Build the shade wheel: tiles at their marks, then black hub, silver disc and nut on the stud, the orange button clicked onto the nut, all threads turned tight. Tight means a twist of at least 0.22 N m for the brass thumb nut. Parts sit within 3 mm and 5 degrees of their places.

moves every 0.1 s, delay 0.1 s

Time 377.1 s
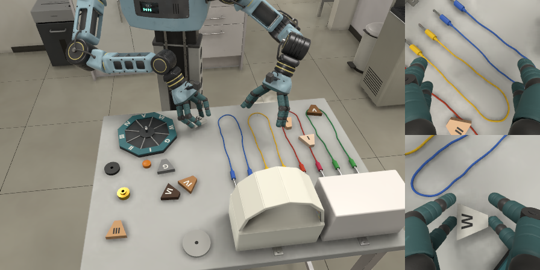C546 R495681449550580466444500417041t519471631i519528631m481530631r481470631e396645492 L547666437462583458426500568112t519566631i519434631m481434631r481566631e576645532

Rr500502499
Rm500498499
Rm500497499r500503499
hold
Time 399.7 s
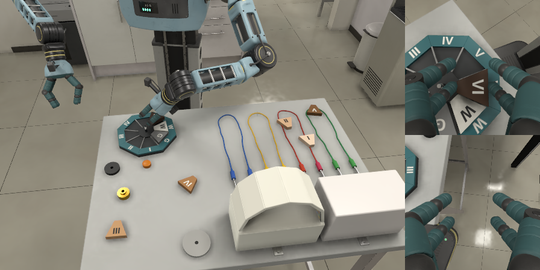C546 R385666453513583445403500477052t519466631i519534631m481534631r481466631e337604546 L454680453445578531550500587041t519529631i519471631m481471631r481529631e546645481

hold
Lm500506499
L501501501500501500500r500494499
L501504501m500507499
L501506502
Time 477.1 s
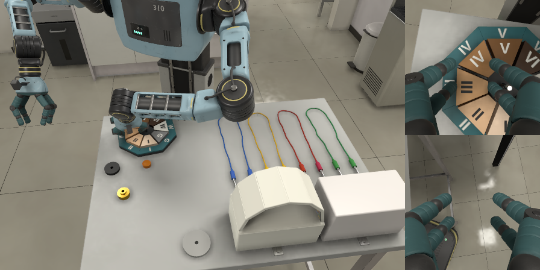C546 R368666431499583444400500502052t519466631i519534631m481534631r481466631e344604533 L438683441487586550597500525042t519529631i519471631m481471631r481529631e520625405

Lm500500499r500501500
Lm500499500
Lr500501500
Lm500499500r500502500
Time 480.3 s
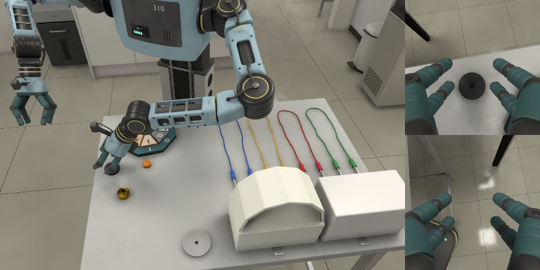C546 R368666431499583444400500502052t519466631i519534631m481534631r481466631e344604533 L425681404442581505507500600051t519534631i519466631m481466631r481534631e533624406

hold
L501504500t500502501i500498500m500498500r500502501
L501509500
L501512500t500501500r500502500
L501513500
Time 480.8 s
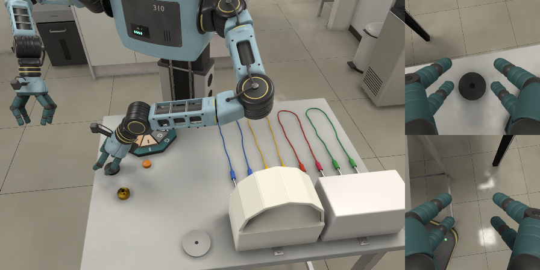C546 R368666431499583444400500502052t519466631i519534631m481534631r481466631e344604533 L425683404442581504507500600054t519535631i519465631m481465631r481535631e532624406

L501511501
L501509501
hold
hold
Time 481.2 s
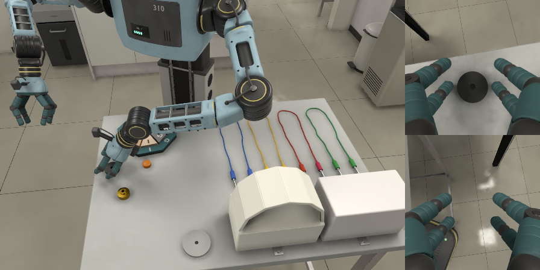C546 R368666431499583444400500502052t519466631i519534631m481534631r481466631e344604533 L425687404442581505507500600055t519535631i519465631m481464631r481536631e532626407

hold
Lt500495500i500505500m500505500r500495500
hold
Lt500495500i500505500r500495500
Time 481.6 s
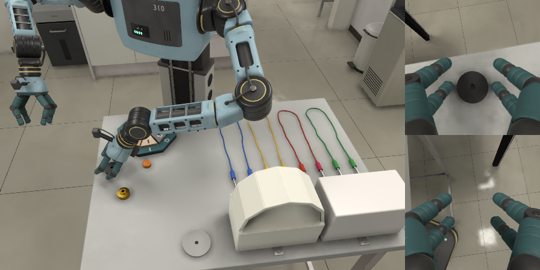C546 R368666431499583444400500502052t519466631i519534631m481534631r481466631e344604533 L425687404442581504507500600050t519533631i519467631m481465631r481535631e532626407

Lt500497500i500504500m500505500r500495500
Lm500505500
Lm500502500r500498500
Lt500495499i500508499m500508499r500493499
L501497501t500491498i500514497m500515497r500486497
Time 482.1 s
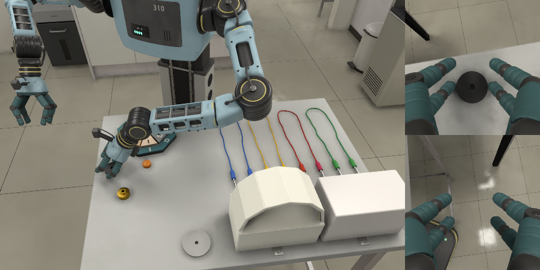C546 R368666431499583444400500502052t519466631i519534631m481534631r481466631e344604533 L425687404442581504507500600042t519529631i519471631m481467631r481531631e532626407

L501493501t500489498i500516496m500518496r500483496
L501486501t500504501i500494501m500502500r500500501
L501482500i500489502r500501501
L501485501m500502500
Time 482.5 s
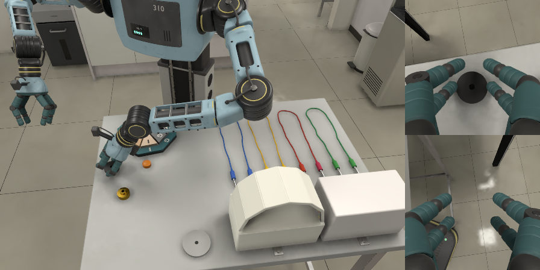C546 R368666431499583444400500502052t519466631i519534631m481534631r481466631e344604533 L425685404442581504507500600028t519524630i519480630m481470631r481529631e532625406

hold
Lr500498499
L501499500
Lm500503500r500497499
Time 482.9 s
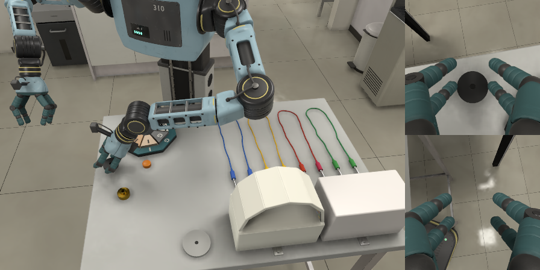C546 R368666431499583444400500502052t519466631i519534631m481534631r481466631e344604533 L425682404442581504507500600041t519528631i519472631m481470631r481530632e532624406

hold
hold
Lr500496500
L501495501
L501487501
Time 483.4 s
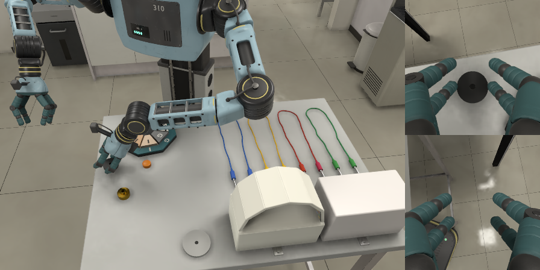C546 R368666431499583444400500502052t519466631i519534631m481534631r481466631e344604533 L425682404442581504507500600041t519528631i519472631m481471631r481530631e532624406

L503480504500501500500m500504499r500496499
L507478511500504500500
L514482523500509500500r500496499
L522488535500515500500
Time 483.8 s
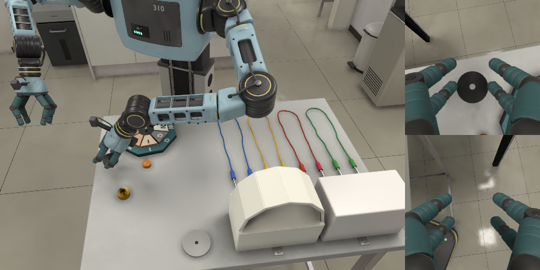C546 R368666431499583444400500502052t519466631i519534631m481534631r481466631e344604533 L426676405442581506509500600041t519529631i519472631m481471631r481530631e533622406

L528494546500520500500r500495499
L531498552500523500500
L532500555500524500500m500505499e521496506
L532500556500524500500
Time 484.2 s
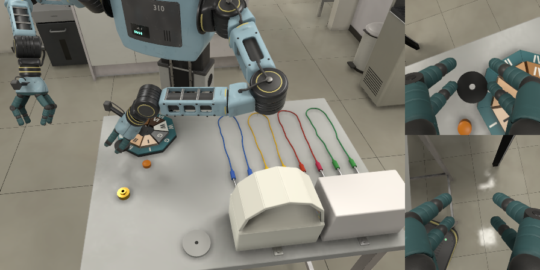C546 R368666431499583444400500502052t519466631i519534631m481534631r481466631e344604533 L434674419444581517529501596041t519529631i519472631m481471631r481529631e540621407

L532500555501524500500r500495499
L531500552501523500500
L527501544501520500500
L520504533500515499500
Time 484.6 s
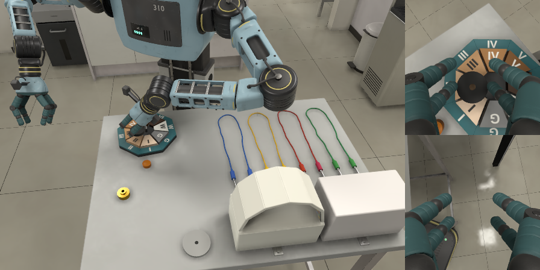C546 R368666431499583444400500502052t519466631i519534631m481534631r481466631e344604533 L444674436450581530552501585041t519529631i519472631m481471631r481529631e546620409

L512505522r500494499
L506504512500505500500
L503502505501502500500m500506499
L502501502
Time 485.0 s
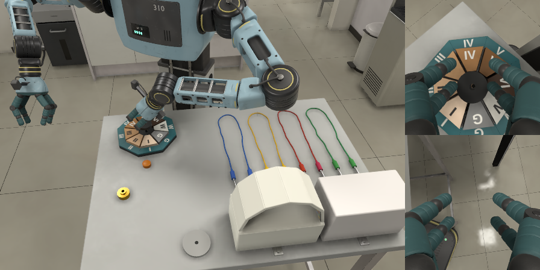C546 R368666431499583444400500502052t519466631i519534631m481534631r481466631e344604533 L448676443453581535561501579041t519529631i519472631m481471631r481529631e548620410

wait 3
Lr500493499
hold
L501500500
hold
Lm500507499
hold
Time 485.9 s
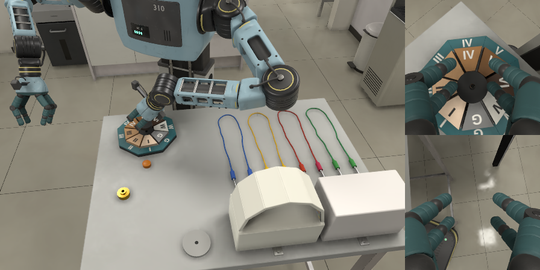C546 R368666431499583444400500502052t519466631i519534631m481534631r481466631e344604533 L448676443454581536561500579041t519529631i519472631m481471631r481529631e548621410

hold
L501502501
L500503501r500493499
L500506502
L500507501
L501509501
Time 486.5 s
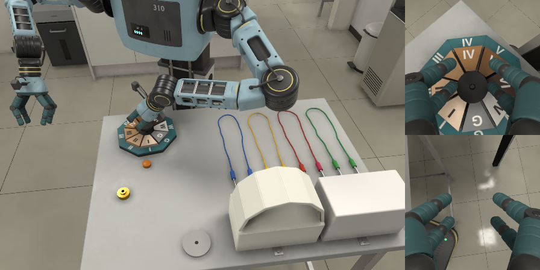C546 R368666431499583444400500502052t519466631i519534631m481534631r481466631e344604533 L448677443454581536561500579041t519529631i519472631m481471631r481529631e548621410

L501509501
L501509501m500507499
L501507501
Lr500492498
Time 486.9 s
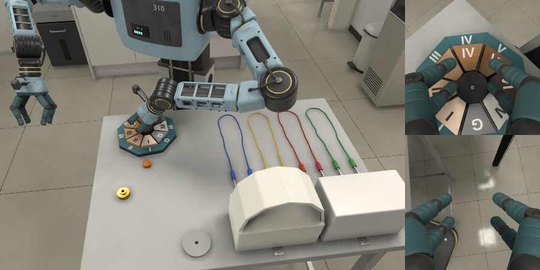C546 R368666431499583444400500502052t519466631i519534631m481534631r481466631e344604533 L448680443454581536561500579041t519529631i519472631m481471631r481529631e548622411

hold
Lm500508499
hold
Lr500492499
hold
Lt500506500i500494500m500502499r500498499
Li500493500m500500499r500500499
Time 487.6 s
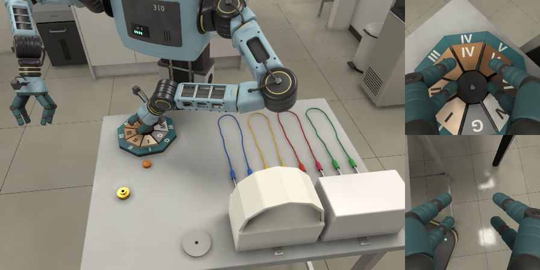C546 R368666431499583444400500502052t519466631i519534631m481534631r481466631e344604533 L448681443454581536561500579041t519529631i519472631m481471631r481529631e548623411

Lt500505500m500499500r500501500
Lm500499500r500502500
Lm500498500r500502500
Lm500497500r500503500
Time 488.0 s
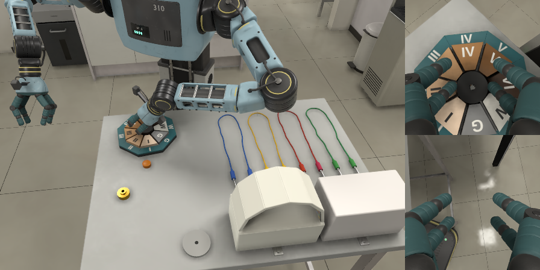C546 R368666431499583444400500502052t519466631i519534631m481534631r481466631e344604533 L448681443454581536561500579053t519534631i519465631m481470631r481530631e548623411

Lm500496500r500504500
L501499501
L501497500
L502492499
L504488495499498499500m500499500
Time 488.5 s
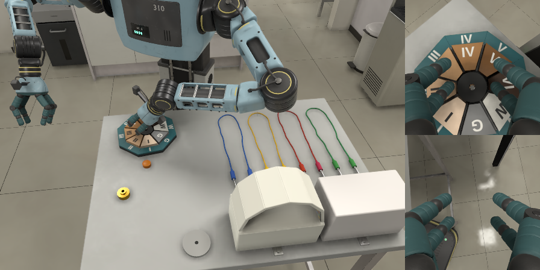C546 R368666431499583444400500502052t519466631i519534631m481534631r481466631e344604533 L448680443454581536561500579054t519535631i519465631m481466631r481534631e548623411

L510489480498492497500
L518493464496486495500
L524497451495481492500
L527499445495478491500
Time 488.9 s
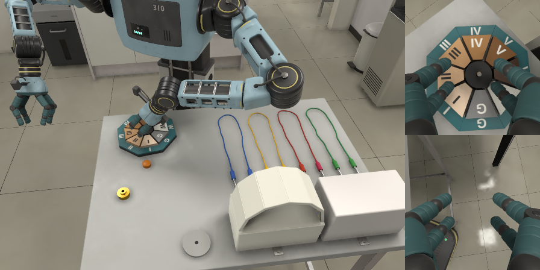C546 R368666431499583444400501502052t519466631i519534631m481534631r481466631e344604533 L451678436454583530554500584054t519535631i519465631m481466631r481535631e551620411

L528499442495477490500
L528499441496477490500
L528499441496477490500e511486505
L528499441497477490500
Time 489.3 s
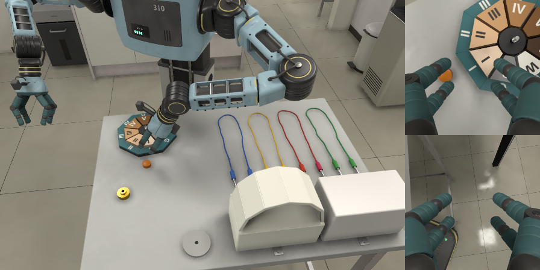C546 R368666431499583444400500502052t519466631i519534631m481534631r481466631e344604533 L460678417457589514531500595054t519535631i519465631m481465631r481535631e558616415

L528499441497477489500
L528499441498477489500
L528499441499477489500
L528499441500477489500
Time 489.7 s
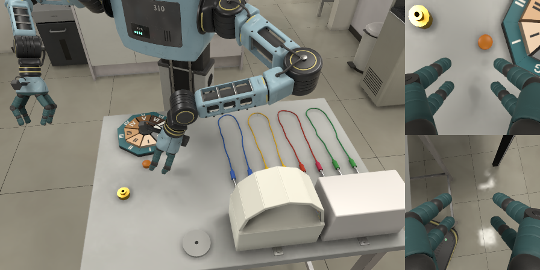C546 R368666431499583444400500502052t519466631i519534631m481534631r481466631e344604533 L469678398466594503507500600054t519535631i519465631m481465631r481535631e560612416

L528499440500477489500
L527499440500477489500
L527499441501477489500
L527499441502476489500
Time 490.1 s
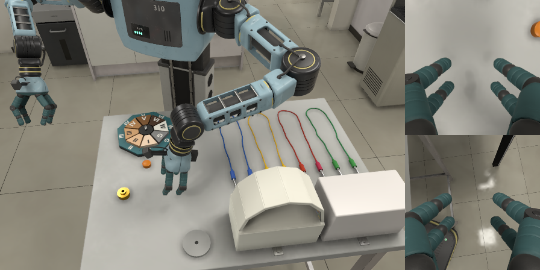C546 R368666431499583444400500502052t519466631i519534631m481534631r481466631e344604533 L478678378477597496481499598054t519535631i519465631m481465631r481535631e559611414

L527499440503477489500
L527499440503477490500
L527501440504477490500
L526503442504477491500
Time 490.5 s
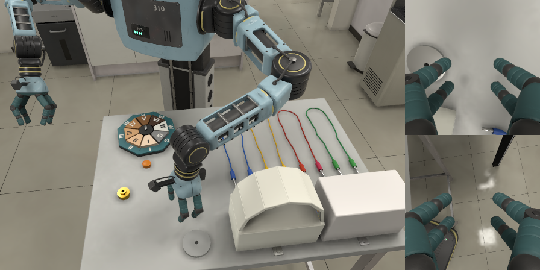C546 R368666431499583444400500502052t519466631i519534631m481534631r481466631e344604533 L487678359490599496457499590054t519535631i519465631m481465631r481535631e552611410

L522507451504481492500
L517512462503485494500
L510517477501491496500
L505520489
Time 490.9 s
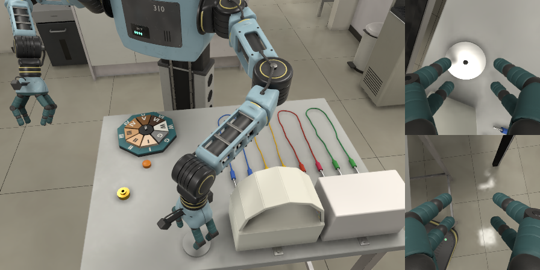C546 R368666431499583444400500502052t519466631i519534631m481534631r481466631e344604533 L494680343498600500439498579054t519535631i519465631m481465631r481535631e540612405

L502515497
L501509500
hold
hold
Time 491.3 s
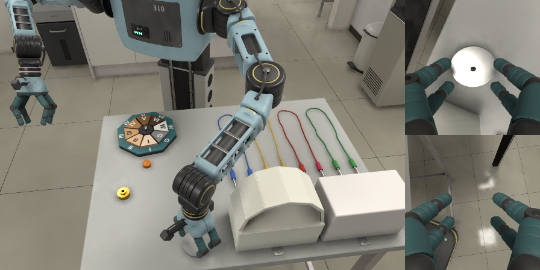C546 R368666431499583444400500502052t519466631i519534631m481534631r481466631e344604533 L494685342499600500437500578054t519535631i519465631m481465631r481535631e537614404

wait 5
L500499502
hold
hold
L501499501
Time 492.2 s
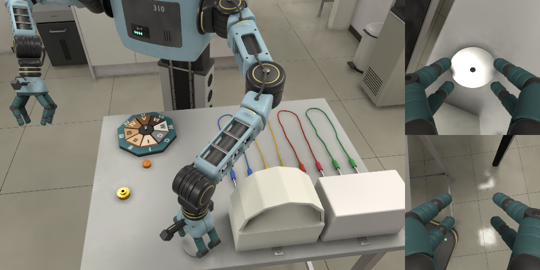C546 R368666431499583444400500502052t519466631i519534631m481534631r481466631e344604533 L494685342500600500437500578054t519535631i519465631m481465631r481535631e537614404

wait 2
L501500501t500508500i500492500m500492500r500508500
L501502501
L500504501i500494500
L500507501
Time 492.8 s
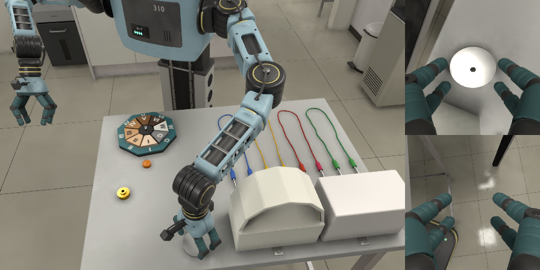C546 R368666431499583444400500502052t519466631i519534631m481534631r481466631e344604533 L494685342499600500437500578066t519541631i519459631m481459631r481541631e537614404

L500509501
L501511501
L501510501
L501508501
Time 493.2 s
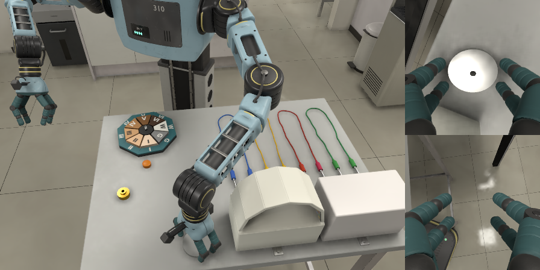C546 R368666431499583444400500502052t519466631i519534631m481534631r481466631e344604533 L494688342500600500437500578069t519542631i519458631m481458631r481542631e536615404

hold
hold
hold
hold
Lt500495500i500505500m500505500r500494500
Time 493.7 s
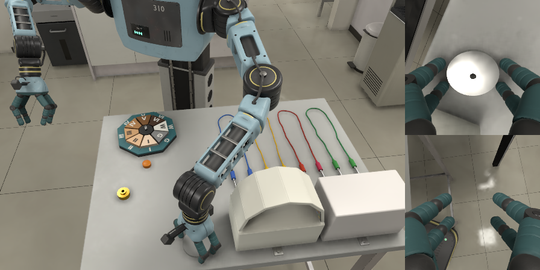C546 R368666431499583444400500502052t519466631i519534631m481534631r481466631e344604533 L494690342500600500437500578069t519542631i519458631m481458631r481542631e535616404

hold
Lt500495500i500505500m500505500
Lt500495500i500505500m500505500r500495500
Lt500495500i500501500m500505500r500499500
Lm500501500
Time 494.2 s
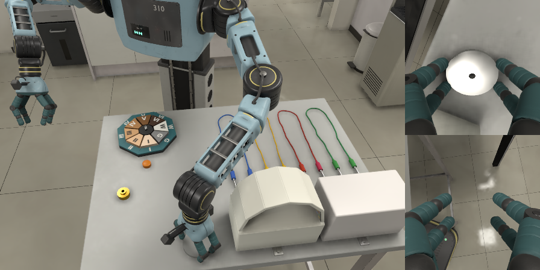C546 R368666431499583444400500502052t519466631i519534631m481534631r481466631e344604533 L494690342500600500437500578060t519537631i519461631m481462631r481538631e535616404

Lt500497500i500506500m500506500r500494500
L501501501t500495499i500509499m500509499r500491499
hold
L500497501
L500493501t500496500m500508500r500492500
L501486501
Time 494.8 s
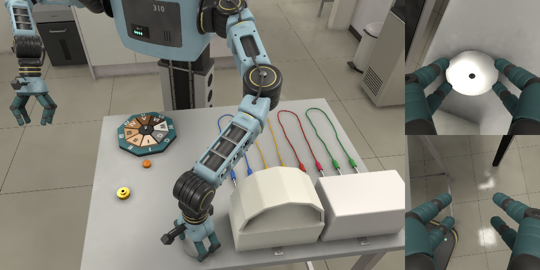C546 R368666431499583444400500502052t519466631i519534631m481534631r481466631e344604533 L494690342500600500437500578057t519536631i519463631m481463631r481537631e535616404

L501482501500500500500
L501485502
L500490502
hold
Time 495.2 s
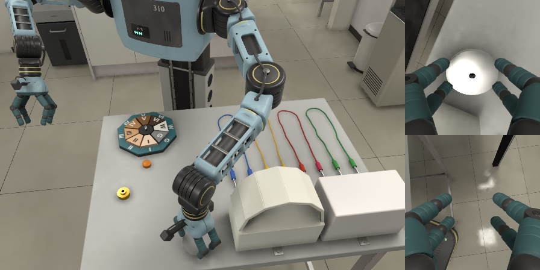C546 R368666431499583444400500502052t519466631i519534631m481534631r481466631e344604533 L494685342500600500437500578057t519536631i519463631m481463631r481537631e537614404

hold
hold
L501490501
L500482503e502491499
L496478511500501500500e508486500
